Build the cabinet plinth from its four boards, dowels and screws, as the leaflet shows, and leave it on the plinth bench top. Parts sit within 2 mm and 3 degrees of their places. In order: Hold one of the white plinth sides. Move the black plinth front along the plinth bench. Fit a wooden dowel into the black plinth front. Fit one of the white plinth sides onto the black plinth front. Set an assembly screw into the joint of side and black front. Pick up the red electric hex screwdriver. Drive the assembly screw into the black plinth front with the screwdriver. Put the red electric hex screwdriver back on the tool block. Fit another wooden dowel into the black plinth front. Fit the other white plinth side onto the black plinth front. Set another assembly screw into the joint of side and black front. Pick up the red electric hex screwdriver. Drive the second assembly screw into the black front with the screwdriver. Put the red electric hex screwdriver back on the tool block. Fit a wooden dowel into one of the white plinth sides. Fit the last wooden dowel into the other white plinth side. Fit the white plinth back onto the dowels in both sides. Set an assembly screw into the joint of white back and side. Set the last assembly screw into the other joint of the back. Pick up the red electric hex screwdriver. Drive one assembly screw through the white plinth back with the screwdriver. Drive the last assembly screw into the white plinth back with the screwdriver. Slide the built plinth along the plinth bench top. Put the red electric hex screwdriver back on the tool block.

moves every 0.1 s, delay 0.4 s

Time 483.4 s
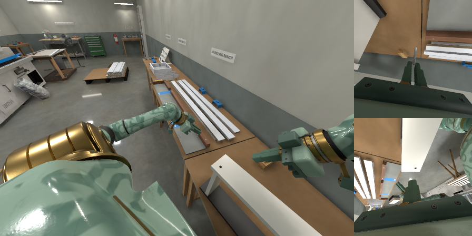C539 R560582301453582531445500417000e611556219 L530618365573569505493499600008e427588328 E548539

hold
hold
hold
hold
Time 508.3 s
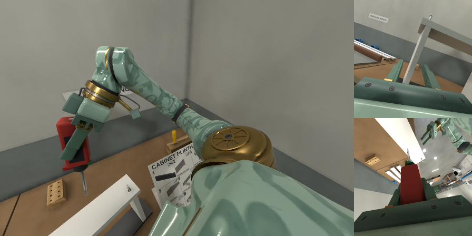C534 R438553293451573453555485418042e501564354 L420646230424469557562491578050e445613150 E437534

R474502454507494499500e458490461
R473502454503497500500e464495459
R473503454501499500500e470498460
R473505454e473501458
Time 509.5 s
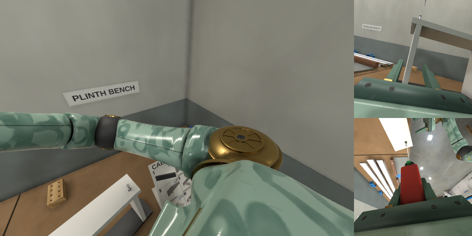C534 R407559241467586462574499433042e455553313 L422648232429462560564500576050e446615153 E437534

hold
R501498500 L500500500
hold
hold
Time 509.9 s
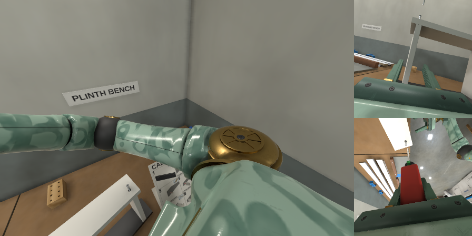C534 R407559240466586462574499433042e455553312 L422647232429463560564500576050e446615153 E437534

hold
E506501
E525505
R501499500 E554511
E586518
E615524
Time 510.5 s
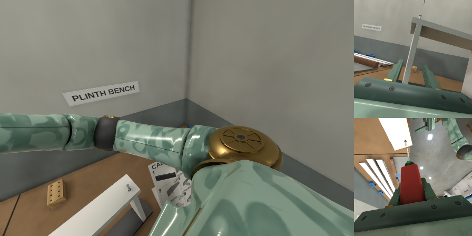C534 R407559240466586462574499433042e455553312 L422648232429462560565500576050e446615153 E437534

E637528
E652531
E657533
E653532
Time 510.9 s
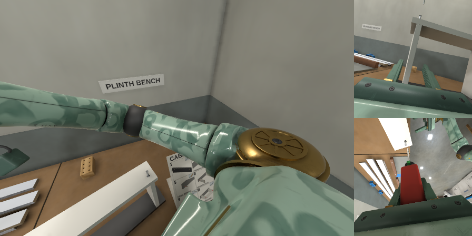C537 R415558269456586474550499413042e483552323 L427646257451462579585500552050e425614174 E455537

E640530
E618525
E589519
E555511
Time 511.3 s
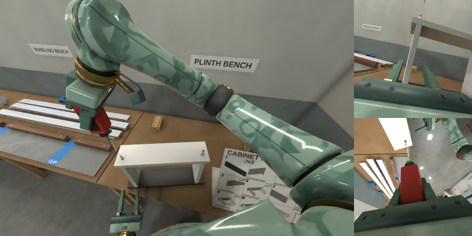C544 R451555311449586503494499400042e537549318 L454644294503463593600500497050e408611226 E489544

hold
hold
hold
hold
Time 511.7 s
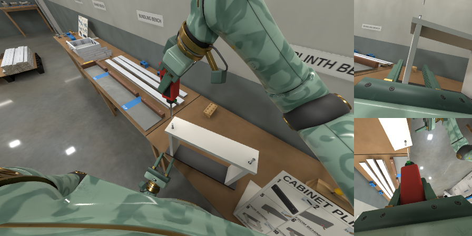C550 R496553326457586527447499415042e575547291 L490642309547463580586500450050e417609272 E517550

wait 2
L503495509501500501500
L506491518501499502500
L510490521
L512490520500500501500
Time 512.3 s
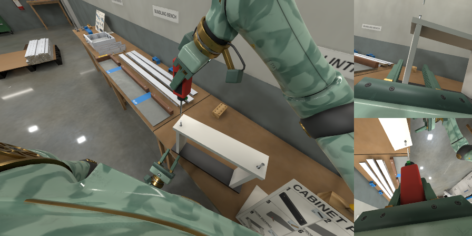C551 R501553326458586529442499419042e578547286 L495641310552463577583500444050e420609277 E521551

L513489519
L513490519
L513490519
L512490518
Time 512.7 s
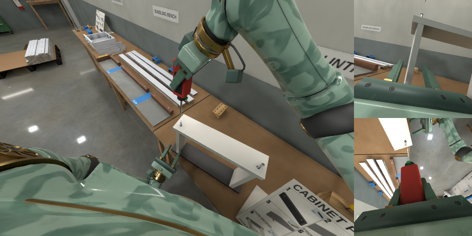C551 R501553326458586529442499419042e578547286 L498638317551463577584502445050e421607282 E521551

L508494510
L503498503
hold
hold
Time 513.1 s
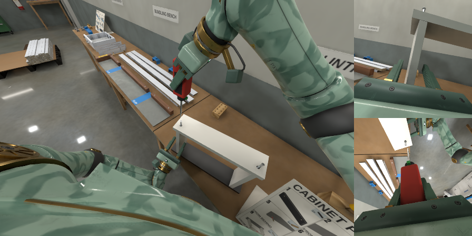C551 R501553326458586529442499419042e578547286 L503634325552463577584502445050e422606286 E521551

L500499499500500500460
L500499499500500500460
L500500499501500500460
L500500499501501500482
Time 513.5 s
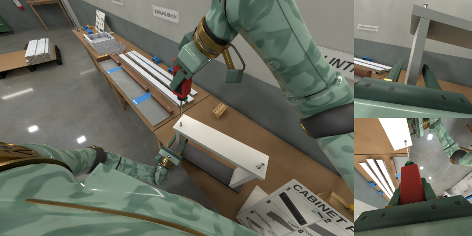C551 R501553326458586529442499419042e578547286 L505633328552463577584502445050e424606288 E521551

hold
hold
R501505501
R502511502
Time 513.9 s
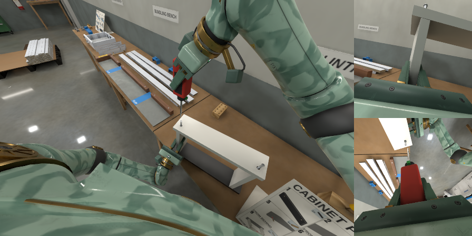C551 R501553326458586529442499419042e578547286 L505633328551463578584502446018e424606288 E521551

R502513503499500500500
R502512503
R501507501
R501501500
hold
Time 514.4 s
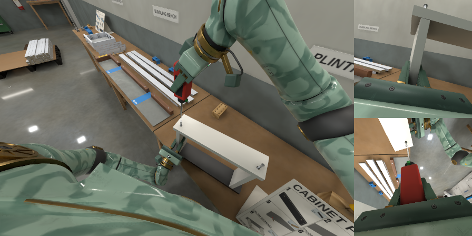C551 R502557327458586529442499419042e579550286 L505633328551463578584502446018e423606288 E521551

hold
hold
hold
R499499500
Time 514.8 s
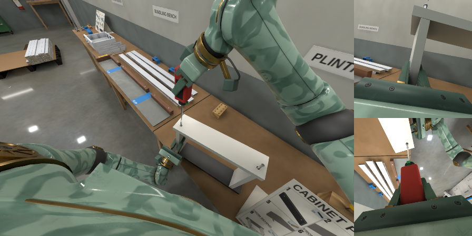C551 R502559327458586528442499419042e579552285 L505633328551463578584502446018e424606288 E521551

hold
hold
hold
hold
hold
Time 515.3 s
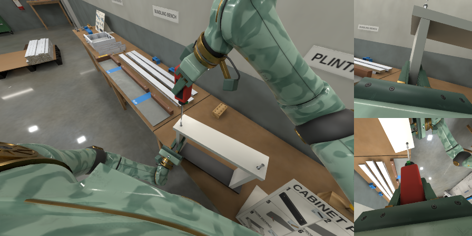C551 R502559328458586528442499419042e579552285 L505633328551463578584502446017e424606288 E521551

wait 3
R500500499
R500501499
R500502499
R500501499
R500501499
R500502499
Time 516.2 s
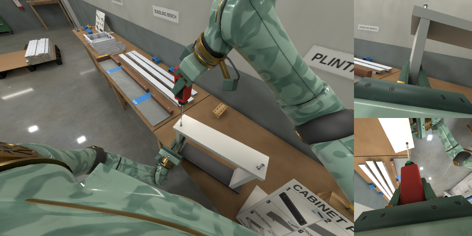C551 R502560327458586528442499419042e579552285 L505633328551463578584502446017e424606288 E521551

hold
R500501500
hold
R500500499
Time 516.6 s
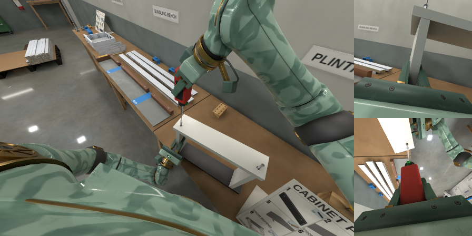C551 R502561327458586528442499419042e579553285 L505633328551463577584502446017e424606288 E521551

R500501499
R500501499
R500501499
R500501499
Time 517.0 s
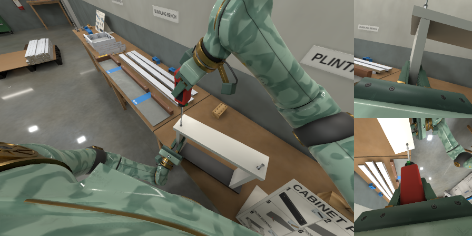C551 R502562328458586528442499419042e579554285 L505633328551463578584502446017e424606288 E521551

R500501499
R500502499
hold
R500502500
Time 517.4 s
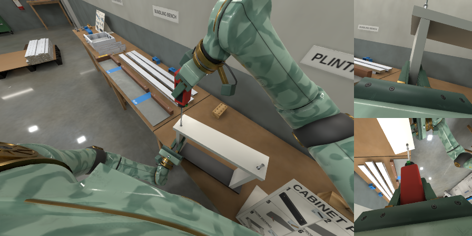C551 R502562327458586528442499419042e579554285 L505633328551463577584502446017e424606288 E521551

hold
hold
R500503500
hold
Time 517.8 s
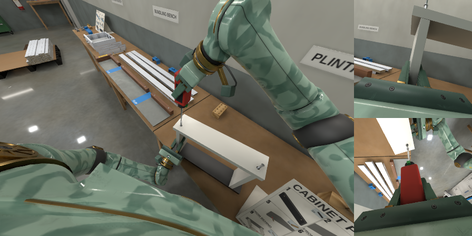C551 R502563327458586529442499419042e579555285 L505633328551463577584502446017e424606288 E521551

R500503500
hold
R499503500
hold
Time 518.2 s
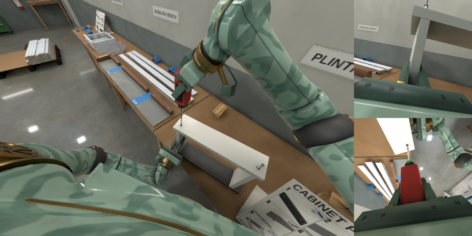C551 R502563327458586528442499418042e579555285 L505633328551463577584502446017e424606288 E521551

R499503500
hold
R500504501
hold
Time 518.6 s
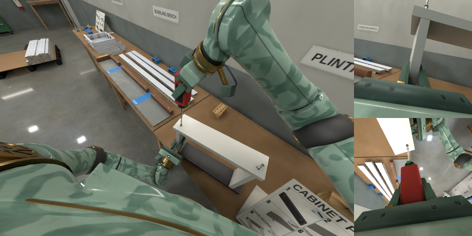C551 R502563327458586528442499418042e579555285 L505633328551463577584502446017e424606288 E521551

R500504500500501500500
hold
hold
R499503501
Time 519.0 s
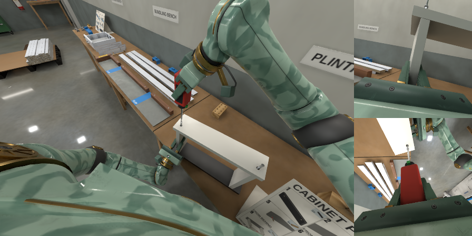C551 R502564327458587528443499418042e579555285 L505633328551463577584502445017e424606288 E521551

hold
hold
hold
hold
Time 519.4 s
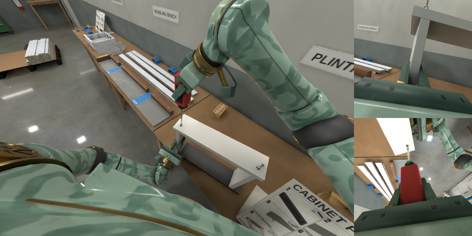C551 R502564327458587528443499418042e579555285 L505633328551463577584502445017e424606288 E521551

R500502500
hold
R500502500
hold
